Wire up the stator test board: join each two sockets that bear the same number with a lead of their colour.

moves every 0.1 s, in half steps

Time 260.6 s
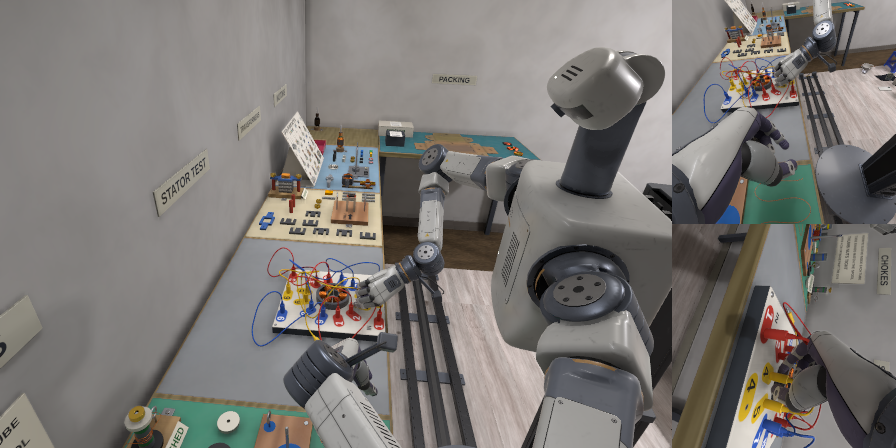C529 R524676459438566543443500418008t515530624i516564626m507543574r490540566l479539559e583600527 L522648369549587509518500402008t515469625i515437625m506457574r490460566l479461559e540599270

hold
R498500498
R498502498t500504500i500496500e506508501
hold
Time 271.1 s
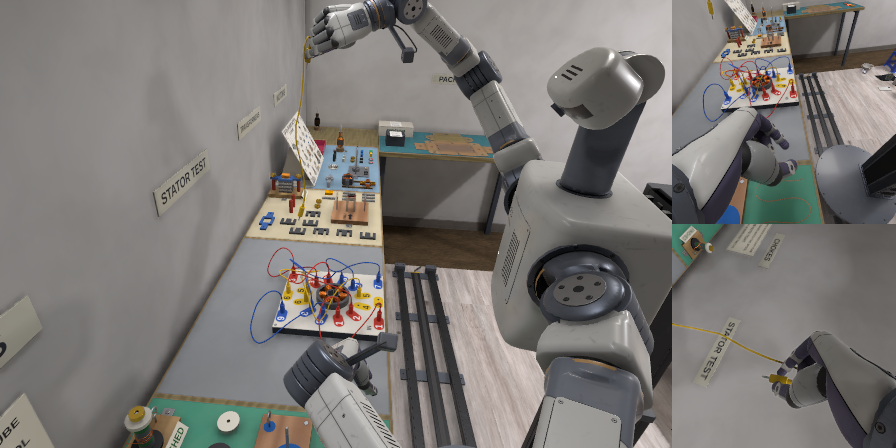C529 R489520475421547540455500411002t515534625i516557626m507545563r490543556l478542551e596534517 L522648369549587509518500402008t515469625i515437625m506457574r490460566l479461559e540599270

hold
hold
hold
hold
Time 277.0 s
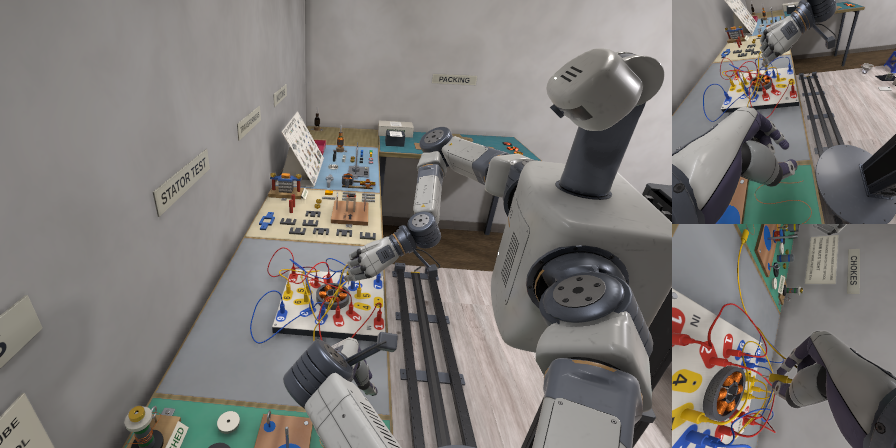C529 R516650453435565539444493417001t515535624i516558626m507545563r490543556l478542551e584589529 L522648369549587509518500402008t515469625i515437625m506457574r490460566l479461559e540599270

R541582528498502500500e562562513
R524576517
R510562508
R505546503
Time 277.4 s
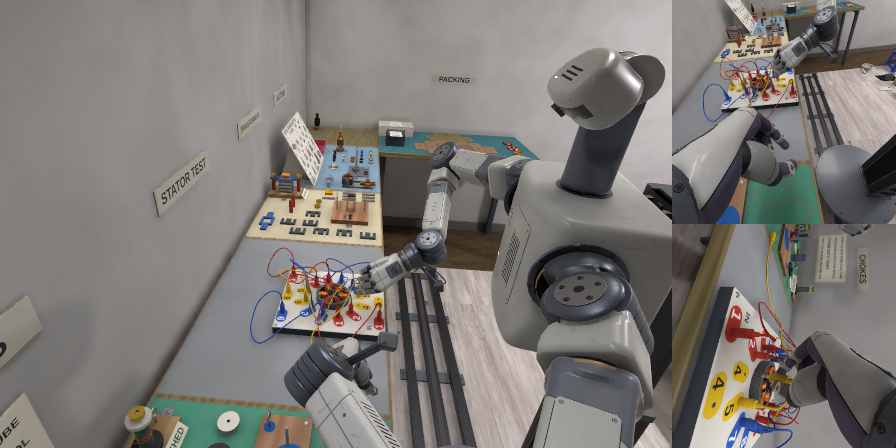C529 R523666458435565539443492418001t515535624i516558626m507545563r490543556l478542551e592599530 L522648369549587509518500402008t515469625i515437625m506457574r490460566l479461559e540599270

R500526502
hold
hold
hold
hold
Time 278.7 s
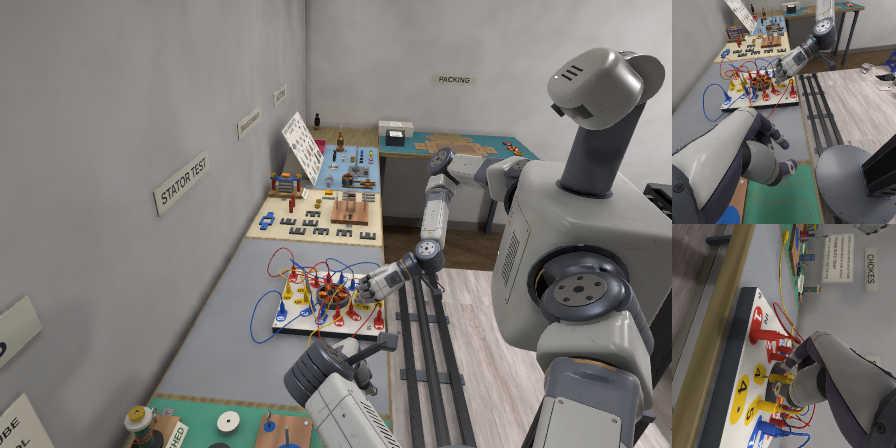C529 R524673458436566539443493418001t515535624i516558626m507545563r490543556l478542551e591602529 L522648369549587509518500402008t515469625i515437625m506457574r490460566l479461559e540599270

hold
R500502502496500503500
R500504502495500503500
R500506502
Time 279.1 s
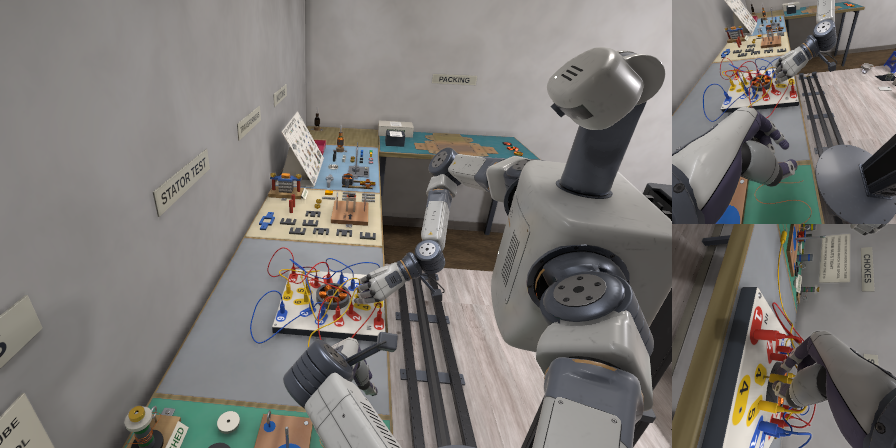C529 R524673459435566538443491418001t514535624i516558626m507545563r490543556l478542551e592603529 L522648369549587509518500402008t515469625i515437625m506457574r490460566l479461559e540599270

R498506502
R498508502t504511496i502487495
R498508502t504513495i502485494
R500508500t504515495i502483494
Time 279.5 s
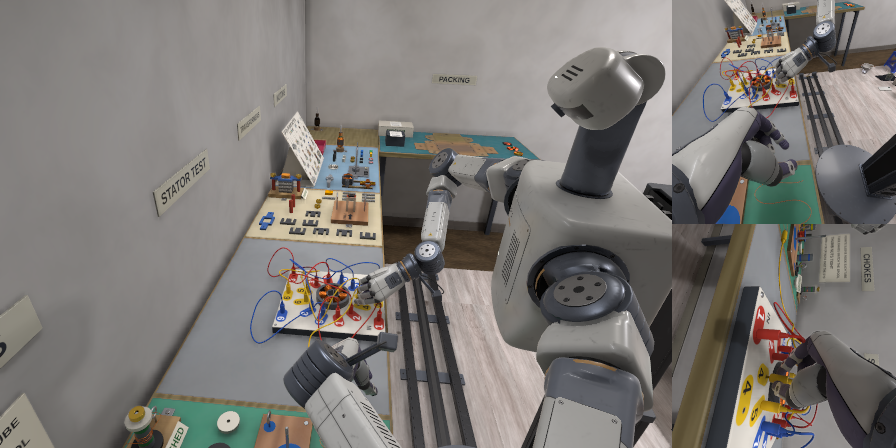C529 R524674459435566538443490418001t515535624i516557626m507545563r490543556l478542551e592603529 L522648369549587509518500402008t515469625i515437625m506457574r490460566l479461559e540599270

R500508500t503517494
R500508502t504519494i503482493
R498508502500500498500t503515495i502485494
Rt502505499i501495498
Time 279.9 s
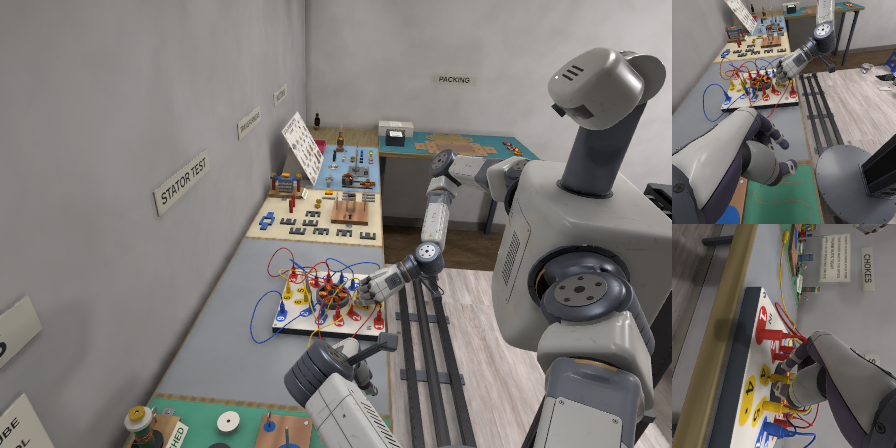C529 R524675459435566538443490418001t514535624i516557626m507545563r490543556l478542551e592603529 L522648369549587509518500402008t515469625i515437625m506457574r490460566l479461559e540599270

Rt501498500i500501500
Rt501496500i500503500
Rt501496500
hold
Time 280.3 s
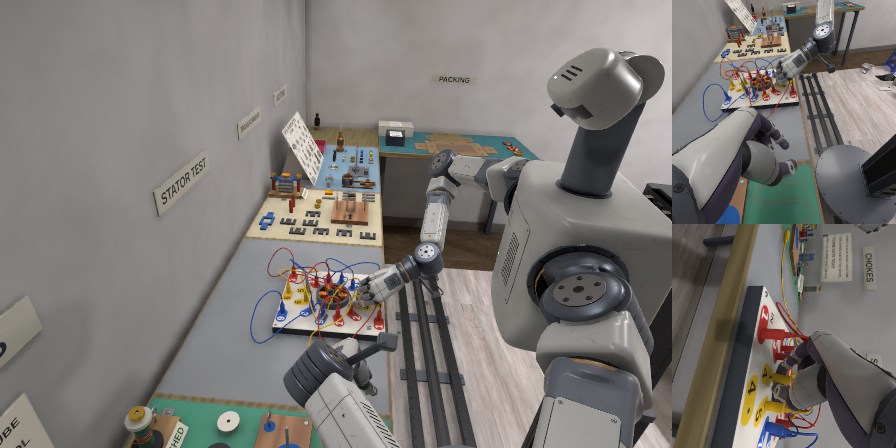C529 R524676459435566538443491418005t515532624i516560626m507545563r490543556l478542551e592604529 L522648369549587509518500402008t515469625i515437625m506457574r490460566l479461559e540599270

R500500500t500501500
hold
R500498500502500498500
R498490500503500487500i499502500m500500502r500498502l500499502
R496482501508498478500e474462501
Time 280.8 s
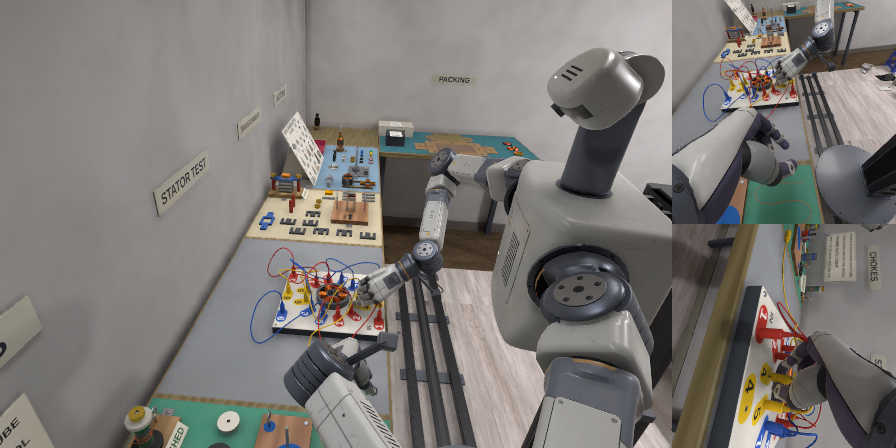C529 R524675459439569538443495418005t515533624i515561626m507545564r490541557l478541552e591603529 L522648369549587509518500402008t515469625i515437625m506457574r490460566l479461559e540599270

R496482499506498480500r500499502
Rt500499500m500500502r500500504l501498503
Rm500498505r500499504l501498503
Ri500499499l501498503
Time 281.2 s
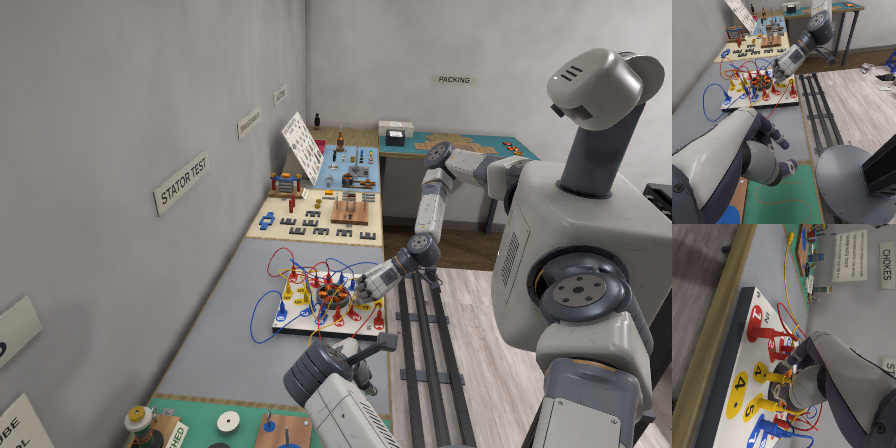C529 R523673459443572539443500418006t515532624i515563626m507544567r490540561l478539555e588598529 L522648369549587509518500402008t515469625i515437625m506457574r490460566l479461559e540599270

Rm500500503r500499503l501500502
Rt500504501i501493500m499500506r500500505l500501504
Rt500504500i500495500
Rt501504500i501495500
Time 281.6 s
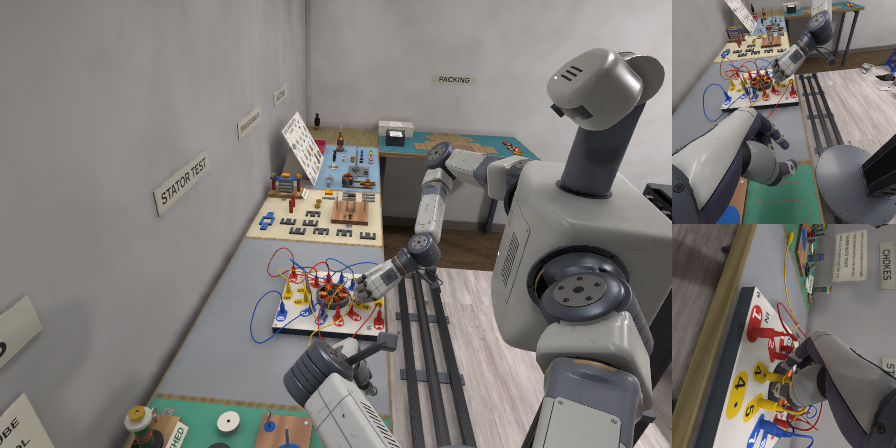C529 R523673459443572539443500418002t515534625i516559626m506543574r490540566l478539559e588598529 L522648369549587509518500402008t515469625i515437625m506457574r490460566l479461559e540599270

R502502502t501508497i501492497
Rt502522491i504477490m500500498r500501498l501500498
Rt504535483i507465481m500500497r500500497
R500504502t505538480i507462477l501500497
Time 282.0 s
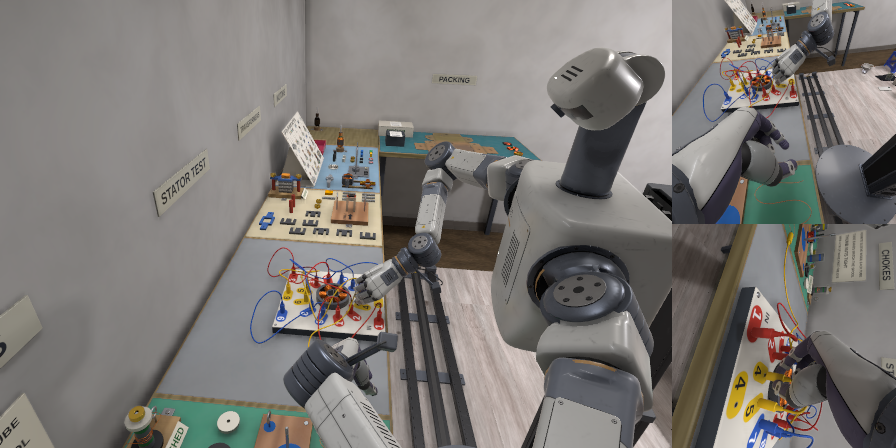C529 R524673459443572539443500418000t515537624i518558626m506543572r490540564l479539558e588598529 L522648369549587509518500402008t515469625i515437625m506457574r490460566l479461559e540599270

R503512505500502498500m500500497r500500497
R506520507501502496500i507462477m500500497r500500497l501500498
R506528507t507536481m500500497l501500498
R504530507t507535481i508462477m500500497r500500497l500500498
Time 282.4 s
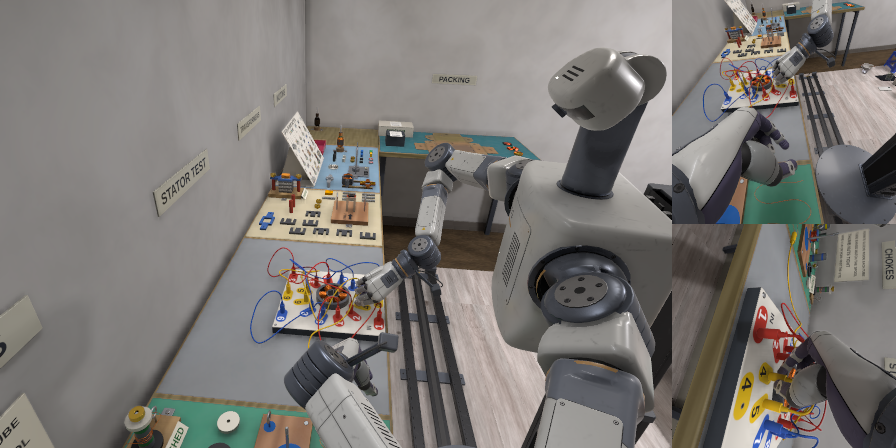C529 R524675459444572540443501418000t514537623i516558626m506543569r490540561l479539555e588599529 L522648369549587509518500402008t515469625i515437625m506457574r490460566l479461559e540599270

R504524509499502496500
R502520508t507536480m500500497r500501497l500500498
R501510506499500496500
R498502502502500500500t507535481m500500497r500501498l500501498
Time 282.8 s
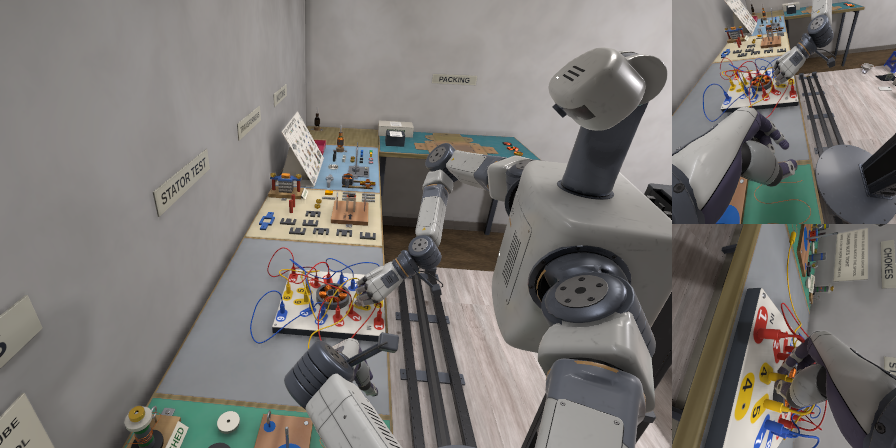C529 R524675459444573539443500418000t513538623i516558626m506543566r490541558l479540553e588599529 L522648369549587509518500402008t515469625i515437625m506457574r490460566l479461559e540599270

R498496500502500502500
R498498500
R501508504500500498500m500501498r500501499l500501499
Rt502519492i504479491m500501499
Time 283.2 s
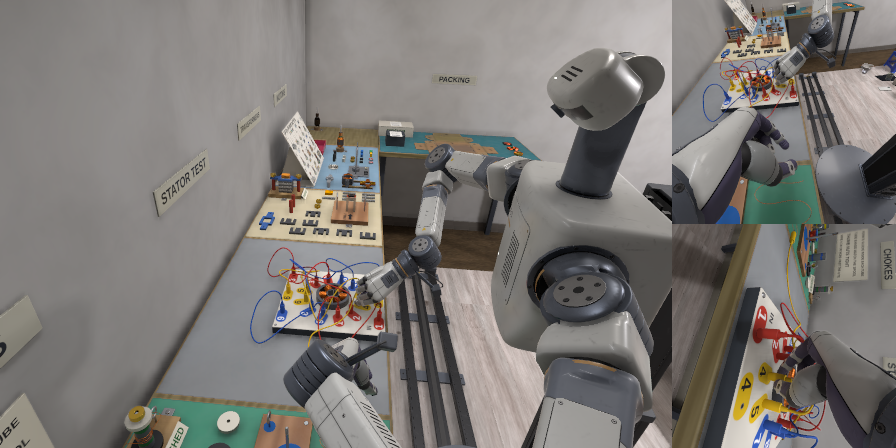C529 R524675459443572540443500418000t514538623i516558626m506544563r490541557l478541552e588600529 L522648369549587509518500402008t515469625i515437625m506457574r490460566l479461559e540599270

R500502500t499500500i499500500m500500501r500500501l500499500
R500498498500500500500t500498500i499502500m500499501r500499501l500499501
Rt500496500i498504500
Rt501495500i500504500m500500502r500500502l501500502
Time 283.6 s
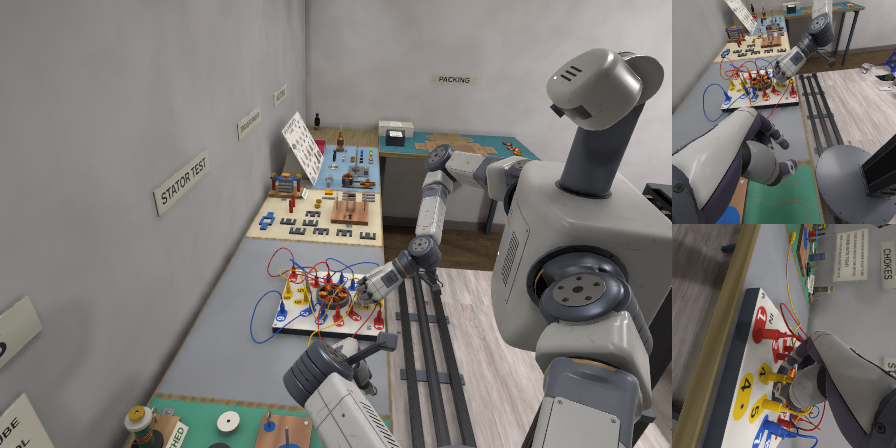C529 R524675459443572540443500418004t514534624i515562626m506544564r490541558l478540552e589600529 L521648369549587509518500402008t515469625i515437625m506457574r490460566l479461559e540599270

Rt501495500i500504499m500500504r500500502l501498503
Rt501497501i500501500r500501504l501499505
Rm500498504r500500504
Ri500499500m500498504r500500504
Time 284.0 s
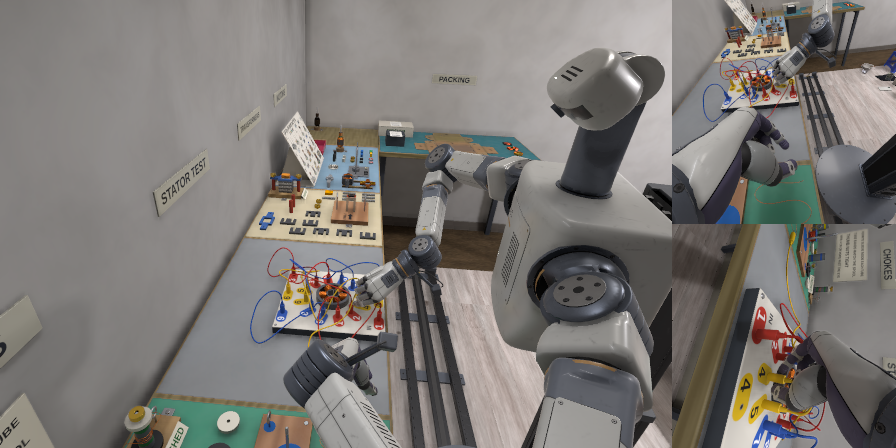C529 R524675459443572540443500418008t515530624i515564626m506542569r490541563l479539557e589600529 L522648369549587509518500402008t515469625i515437625m506457574r490460566l479461559e540599270

R505494497l500500502
R516482488m500500502r500500502l500500502e498492500
R515464485498502498500m500501502e496484501
R501442485489508496500r500499502e497470505
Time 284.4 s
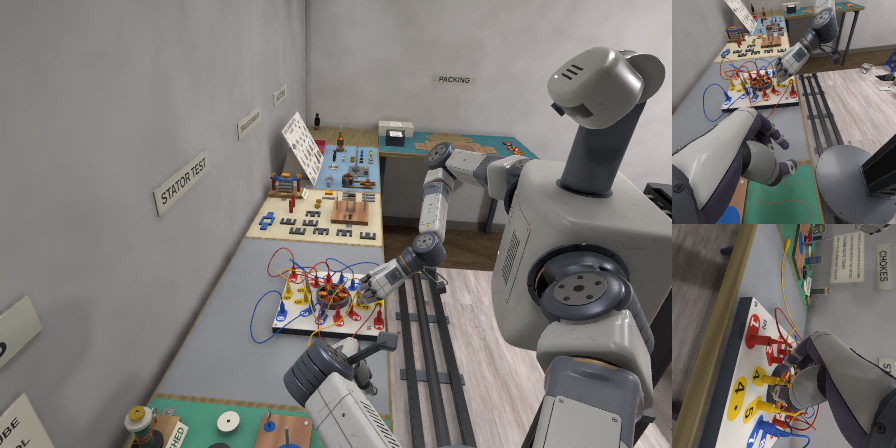C529 R526670457444573539442499418007t515530625i516563625m506542572r490541565l479539559e588598529 L522648369549587509518500402008t515469625i515437625m506457574r490460566l479461559e540599270

R469416488478516490500
R434388487466524485500m500501501
R400384470457528480500m500501501
R371400441453532481500m500501501e400438462
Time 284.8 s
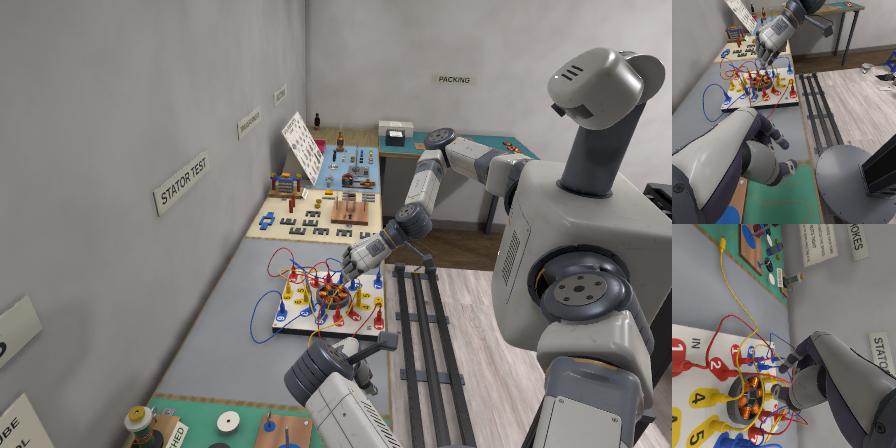C529 R513650452457586528429488430008t515530625i516563625m506543573r490540566l479539559e584587529 L522648369549587509518500402008t515469625i515437625m506457574r490460566l479461559e540599270

R361432411451532480500m500501501e371462439
R363462392453532479500e364490418
R386486385453532479500e385518418
R407496381451534480500e401534417
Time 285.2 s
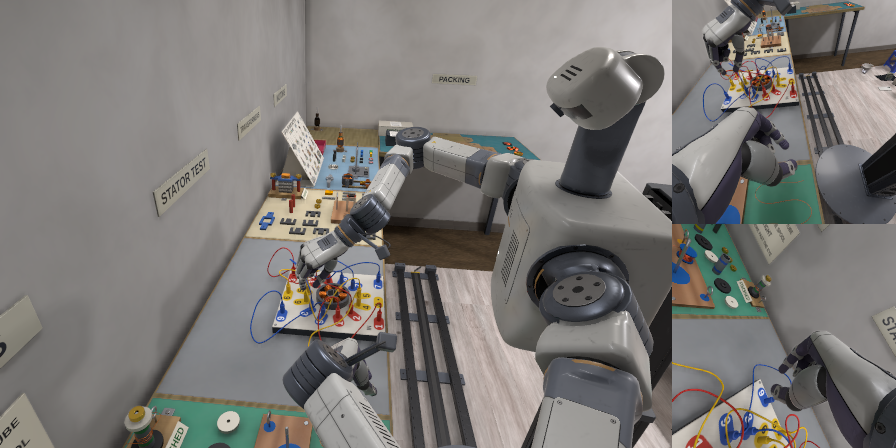C529 R490643433472596509416480450008t515530625i516563625m506544574r490540566l479539559e559583515 L521648369549587509518500402008t515469625i515437625m506457574r490460566l479461559e540599270

R434502381451534482500e417544415
R456504378451532482500e432552418
R483514379453532481500e450566429
R508528382453532479500e463578430
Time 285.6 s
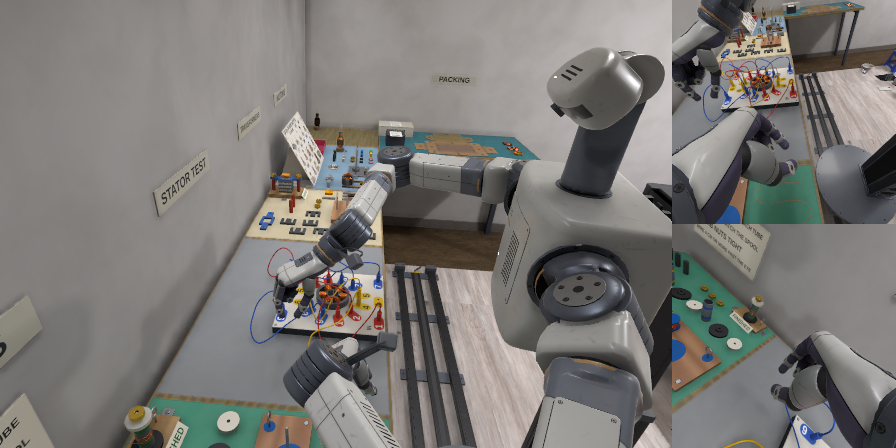C529 R481644406485597479404481480008t515530625i516563625m506544574r490540566l479539559e545592500 L521648369549587509518500402008t515469625i515437625m506457574r490460566l479461559e540599270

R537556394453532479500e484600442
R563584413451532482500e512624459
R589608436453532481500e544644478
R611620456453532481500e574650491
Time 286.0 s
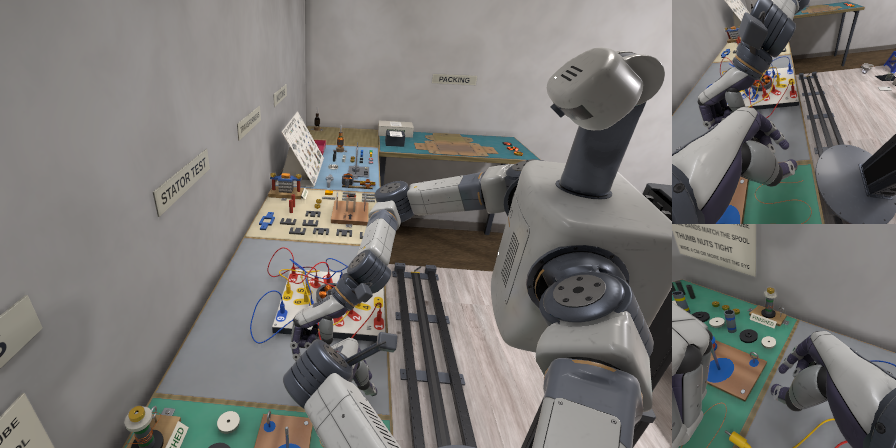C529 R495661388490587451400492505008t515530625i516563625m506544574r490540566l479539559e546615491 L521648369549587509518500402008t515469625i515437625m506457574r490460566l479461559e540599270

R611610474462526486500e584628499
R596592482476518491500
R561560487487508495500
R529530492
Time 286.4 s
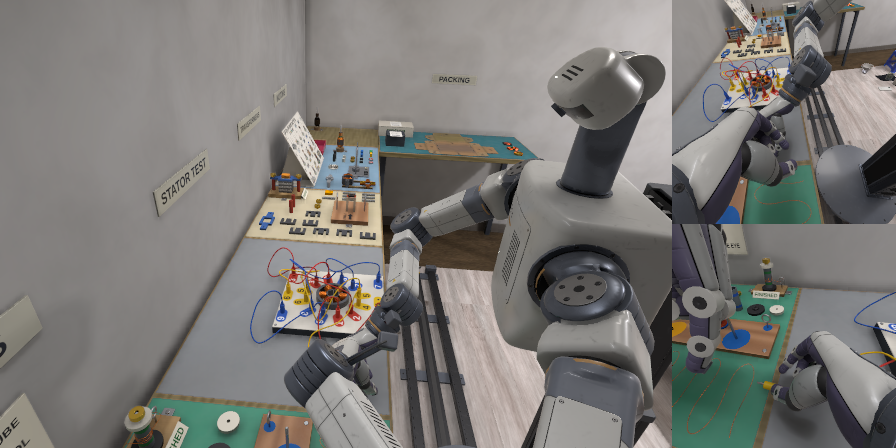C529 R511676385490579439401500517008t515530625i516563625m506544574r490540566l479539559e560635490 L522648369549587509518500402008t515469625i515437625m506457574r490460566l479461559e540599270

hold
hold
hold
R498516488
R493532479
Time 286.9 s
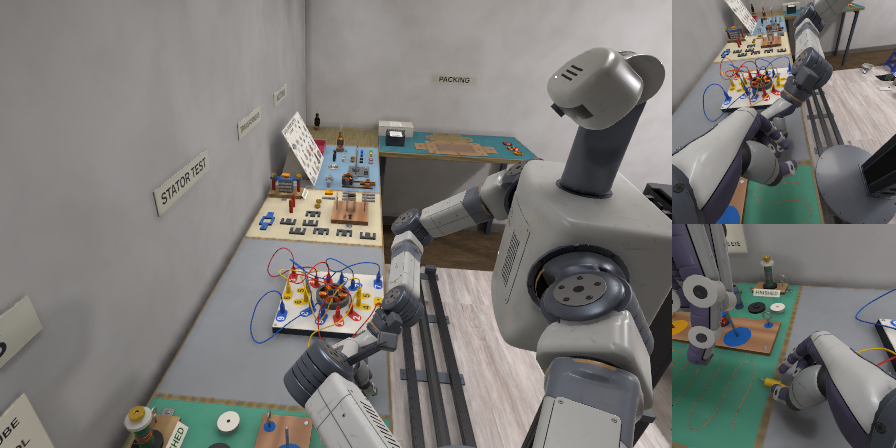C529 R511677384490579439401500517008t515530625i516563625m506544574r490540566l479539559e561637490 L522648369549587509518500402008t515469625i515437625m506457574r490460566l479461559e540599270

R495540478e499516476
R498532488t500506500i500495500
R499522496
R500512500t500506500i500495500
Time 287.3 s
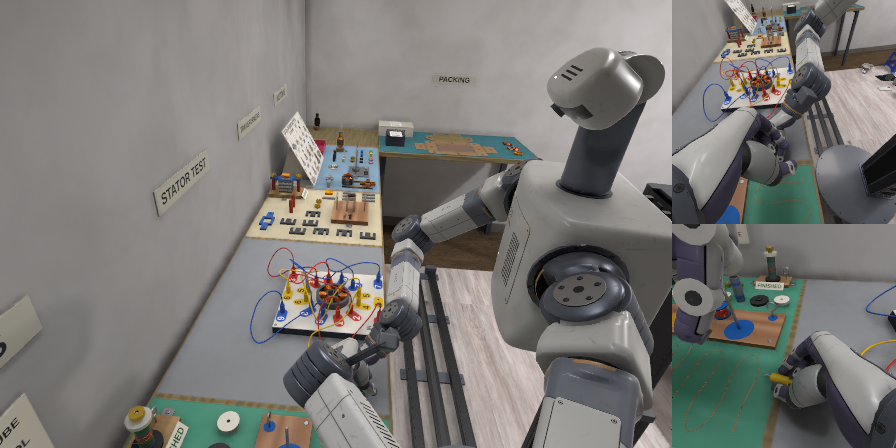C529 R511684381490579439401500517003t516534625i516560626m506544574r490540566l479539559e562639486 L522648369549587509518500402008t515469625i515437625m506457574r490460566l479461559e540599270

R498508500t499506500i501494500
Rt499502499i501498499
Rt499509497i501492497m500500499r500500499l500500499
Rt500515494i502487494m500500497r500500497l501500497
